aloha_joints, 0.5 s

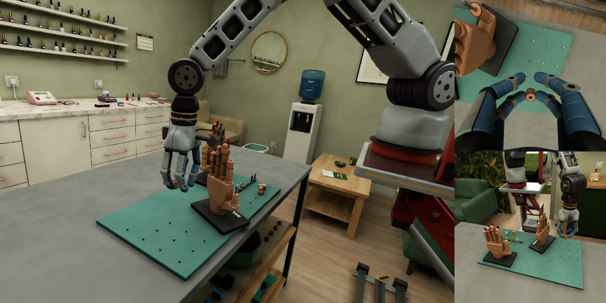R joints -44 53 87 0 40 -59, 641 444 151, 0 0 -100, -22 97 0, 13, tips 18 -14 147, 18 14 147, -18 16 147, -18 -15 147. Torso joints 557. Camera 269 859 412, 49 -82 -30, -84 -53 9
[-0.773, 0.920, 1.519, 0.003, 0.705, -1.025, 0.10, 0.018, -0.014, 0.147, 0.018, 0.014, 0.147, -0.018, 0.016, 0.147, -0.018, -0.015, 0.147, 0.557]

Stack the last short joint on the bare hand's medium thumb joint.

[-0.780, 0.697, 1.827, 0.011, 0.619, -0.640, 0.10, 0.018, -0.014, 0.147, 0.018, 0.015, 0.147, -0.018, 0.011, 0.145, -0.018, -0.010, 0.145, 0.557]
